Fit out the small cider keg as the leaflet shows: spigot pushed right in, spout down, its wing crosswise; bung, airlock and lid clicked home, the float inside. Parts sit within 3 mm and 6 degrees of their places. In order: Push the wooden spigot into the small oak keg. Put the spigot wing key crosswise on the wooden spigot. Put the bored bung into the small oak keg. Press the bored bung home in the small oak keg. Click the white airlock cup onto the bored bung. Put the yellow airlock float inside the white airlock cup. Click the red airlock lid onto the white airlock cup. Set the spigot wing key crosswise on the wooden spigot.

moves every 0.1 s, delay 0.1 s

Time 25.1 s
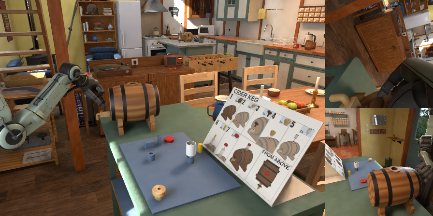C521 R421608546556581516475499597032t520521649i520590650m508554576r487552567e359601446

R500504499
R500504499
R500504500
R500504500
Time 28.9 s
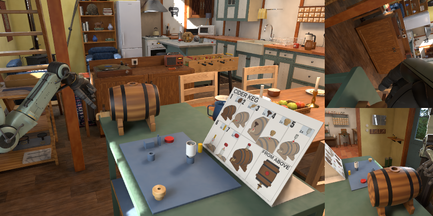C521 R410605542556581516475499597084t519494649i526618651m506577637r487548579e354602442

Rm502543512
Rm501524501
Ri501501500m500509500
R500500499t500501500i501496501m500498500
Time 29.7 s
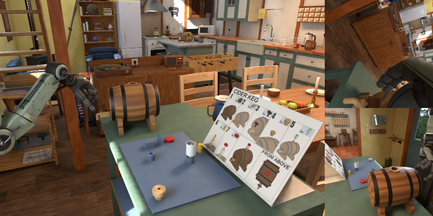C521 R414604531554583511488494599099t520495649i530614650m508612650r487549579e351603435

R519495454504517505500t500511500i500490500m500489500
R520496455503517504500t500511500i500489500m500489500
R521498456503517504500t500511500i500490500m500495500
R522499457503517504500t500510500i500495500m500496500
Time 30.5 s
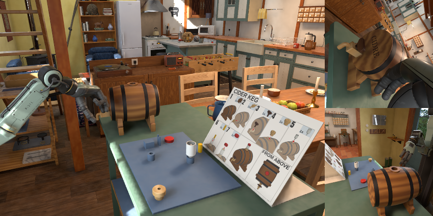C521 R432602491543590497539484591065t520514649i530598650m508597650r487549579e340602425

R527502460503517505500t500500499
R528503460503517505500t500501500m500501500
R529504460503517504500t500502500
R530504461503517504500
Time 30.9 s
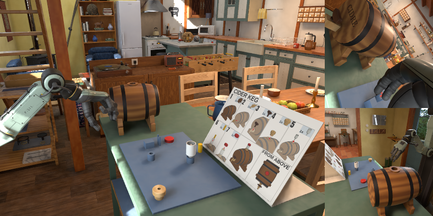C521 R443604473534594493562483576064t520514649i530597650m508597650r487549579e341602428

R531504462503517505500
R532506463503517505500
R533506463503517504500
R533506463503517504500
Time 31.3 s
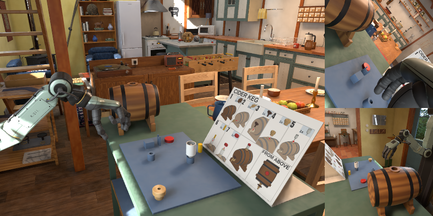C521 R456606456525596492580484557063t520515649i530597650m508597650r487549579e350603431

R533507463503517505500
R533508463504517505500
R534507464504517504500
R534507464503517504500
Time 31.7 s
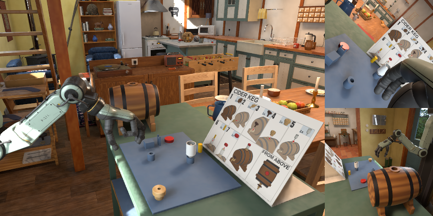C521 R470610440515599494593488534063t520515649i530597650m508597650r487549579e362602430

R534507463503517505500
R534507463503517505500
R534507463503517504500
R533507464503517504500
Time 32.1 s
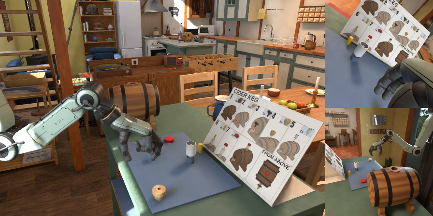C521 R482613426507600496599494512063t520515649i530597650m508597650r487549579e373600428

R531512466503516504500
R528517470502514503500
R519521479501509502500
R509523490500505500500
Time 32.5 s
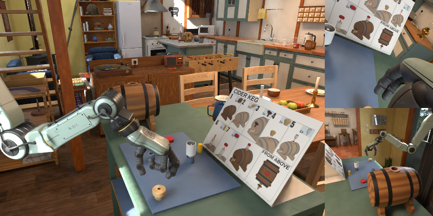C521 R495620411499600501599501488063t520515649i530597650m508597650r487549579e386595423

R503516497500502499500
hold
hold
hold
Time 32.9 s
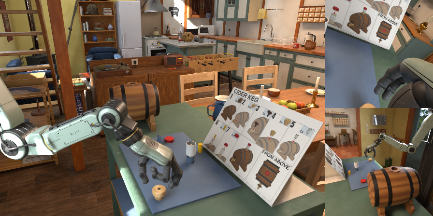C521 R496624410500600501599500487063t520515649i530597650m508597650r487548579e385595423

R501504500t500501500i500499500m500499500
R500508500t500503500
R500512500t500509500i500496500m500496500r500500498
R500513500499500500500t500502500i500497500m500497500r500500501
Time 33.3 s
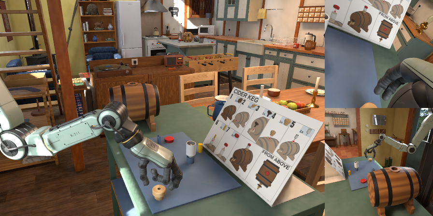C521 R496628410500600501599500487058t520518649i530596650m508596650r487549579e384596424

R500513500t500501500i500499500m500499500r500500501
R500510500t500506499i500496499m500496499r500500499
R500506500t500501500i500499500m500499500r499500500
Rt500507500i500496500m500496500r500500498
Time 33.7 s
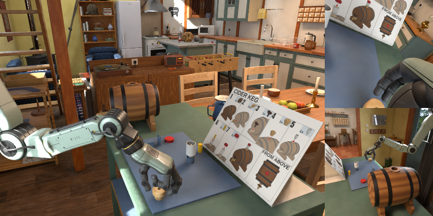C521 R496632410500600500599500487050t520523648i530592650m508592649r486548579e383596424

Rt500497500i501500500m500500501r500500501
Rt500499500i500499500m500499500
Rt500502500i500497500m500497500
Ri500496500m500495500
Rt500504500i500495500m500495500
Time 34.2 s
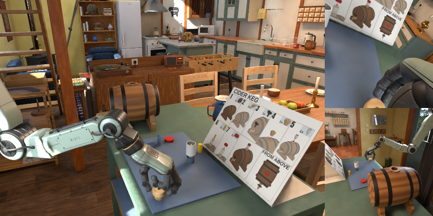C521 R496632410500600500599500487044t520525648i531588650m508588650r486548580e383596424

Rt500504500i500496500m500495500
Ri500496500m500495500
Rt500499500i500496500m500495500
Rt500502500i500499500m500499500
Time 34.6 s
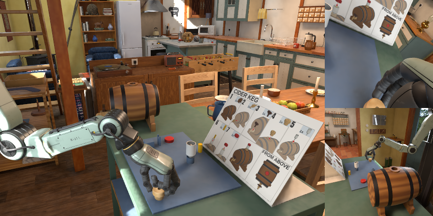C521 R496632410500600500599500487038t520526649i531584650m508583650r486548580e383596424

Rt500510498i500497499m500497498r500500498
Rt501518497i499495499m500495498r500500496
R500499500t501518496i499493498m500493497
R500492500t501517496i499491498m500491497r500500496
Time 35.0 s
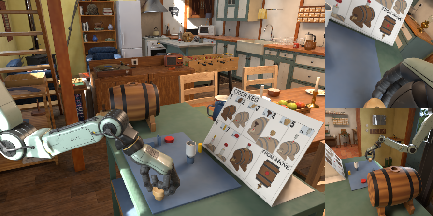C521 R496632410500600500599500487036t520529648i531584650m508583650r486549576e383596424

R500484500t501517496i499490498m500490497r500500497
R500482500r500500497
R500485500r500501497
R500492500
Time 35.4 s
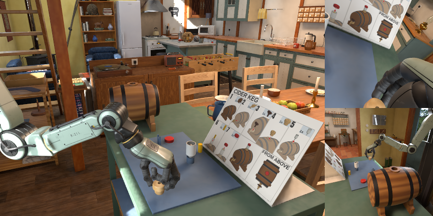C521 R496625410500600500599500487035t520529649i531583650m508583649r486549572e385595424

Rr500501497
hold
Rr500501497
R499497501
R499484504500499500500
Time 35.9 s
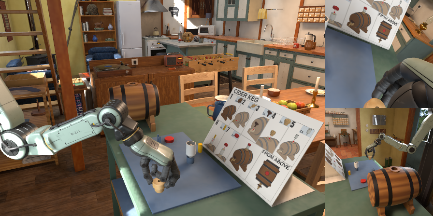C521 R496625410500600500599500487035t520529649i531583650m508583649r486550569e385595424

R498471509500498500500
R494466522500496500500
R491468535500494501500
R489473543500492501500
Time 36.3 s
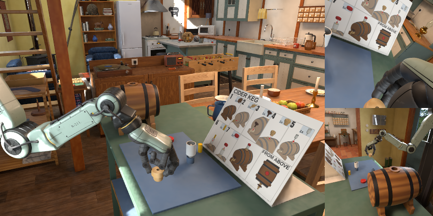C521 R495614415501600500599499490035t520529649i531583650m508583649r486551568e387595425

R488477546501491501500
R488479547501490501500
R488479548501490500500
R487480548501490500500
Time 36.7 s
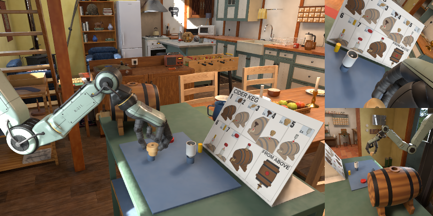C521 R489602437500600500600500505035t520529649i531583650m508583649r486551568e389594431

R487480548500490501500
R488480549500491501500
R488480549501491501500
R488481548501490501500
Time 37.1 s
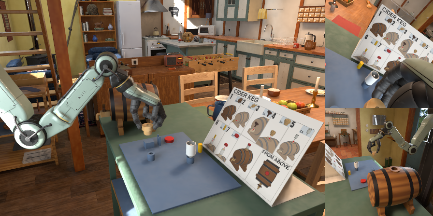C521 R484593459500600500598500519035t520529649i531583650m508583649r486551568e392592439

R488482548501490501500
R487482548501491500500
R487482549501491500500
R487483549501490500500
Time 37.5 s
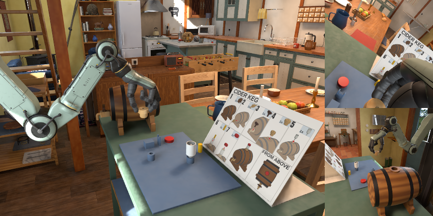C521 R478585480500600500595500533035t520529649i531583650m508583649r486551568e395589447

R488484549501490501500
R488485549500490501500
R487486549500490500500
R487487549501490500500
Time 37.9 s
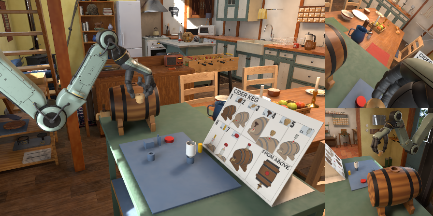C521 R474579499499600500589501545035t520529649i531583650m508583649r486551568e398586456

R487488550501490500500
R487489550501491500500
R487490550501491500500
R487491550501490500500
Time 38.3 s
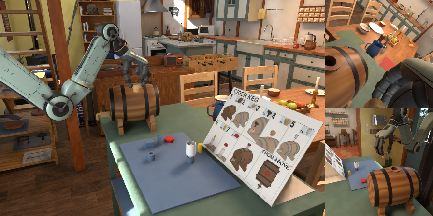C521 R467573524499600500581501559035t520529649i531583650m508583649r486551568e400579470

R487491550501490500500
R487491549501490500500
R488493546501491500500
R491501535501493500500
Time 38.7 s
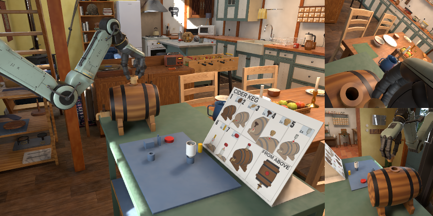C521 R462570546499600500571501571035t520529649i531583650m508583649r486551568e400572481

R494508522502496500500
R497507510502498500500
hold
hold
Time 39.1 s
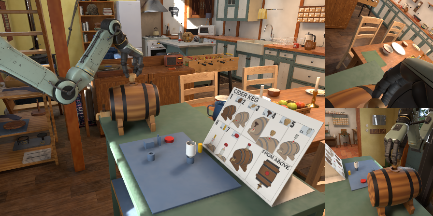C521 R459572555499600501567500575035t520529649i531583650m508583649r486551568e399572483

hold
hold
R500502500
R501504500
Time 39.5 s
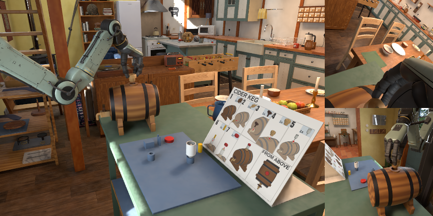C521 R460572555499600501567500575035t520529649i531583650m508583649r486551568e399572482

R501504499
R500504499t502518496m500492498r500501500
R500505500
R500505500
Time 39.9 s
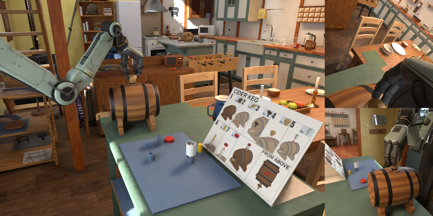C521 R460574555499600501567500575035t520529649i531583650m508583650r486551568e398573482

R500505500
R500505500
R500505500
R500505500
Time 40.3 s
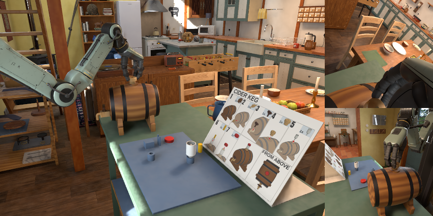C521 R460576555499600501567500575035t521529649i531583650m508583650r486552568e398574481

R500504500
R500504500
R500505500
R500505500
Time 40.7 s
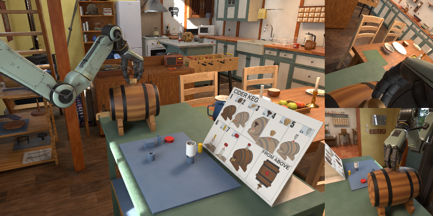C521 R460578555499600501567500575035t520529649i531583650m508583650r486552568e397575481

hold
R500501500
hold
hold
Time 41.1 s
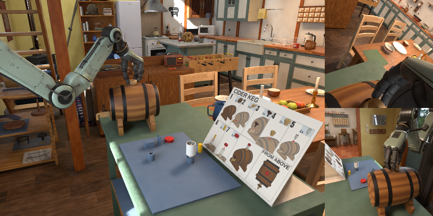C521 R460579555499600501567500575035t521529649i531583650m508583650r486552568e397575480

Rt500509498i499496499m500496499
Rt500499500i500499500m500499500
Ri500501500m500501500
hold
Rt500500499i500501500m500501500
Rt500499500i500501500m500501500
Rt500496500i500505500m500506500r500500501
Rt500494500i500507500m500507500r500498505
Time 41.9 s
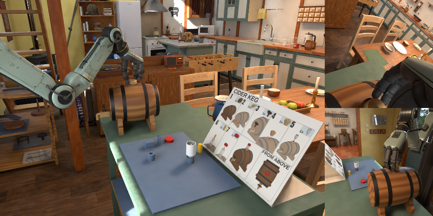C521 R460579555499600501567500575041t520526648i531586650m508585650r486552568e397575480

Rt499496500i500504500m500505500r500499506
Rr500499506
R499495500r500499506
R500486500r500498505
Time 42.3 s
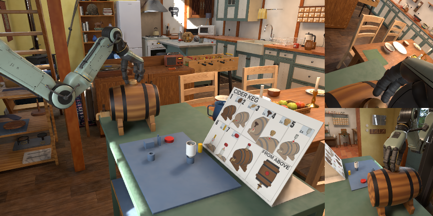C521 R460579555499600501567500575051t520521649i531591650m508591650r486550575e397575480

R497483496r500499504
R492487490
R488495487
R487503486499500499500
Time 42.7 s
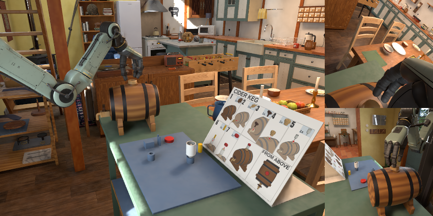C521 R457573552499600502567499574051t520521649i531591650m508591650r486549579e397575480

R490506490
R495503496
R499501499499500500500
hold
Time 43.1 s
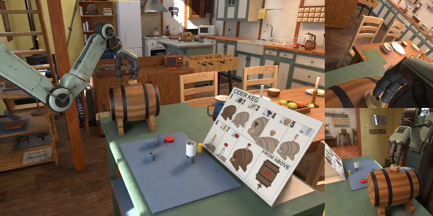C521 R454575549500600501567499574051t520521649i531591650m508591650r486549580e395578478

hold
R500501500
R500503500
R500505500
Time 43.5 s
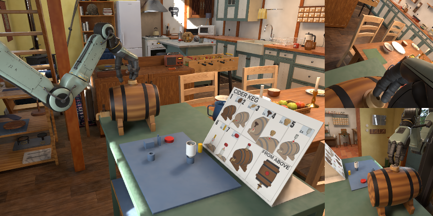C521 R454575549500600500567500574051t520521649i531591650m508591650r486549580e394578478

R500505500
R500507500i499500500
R500509500
R500511500
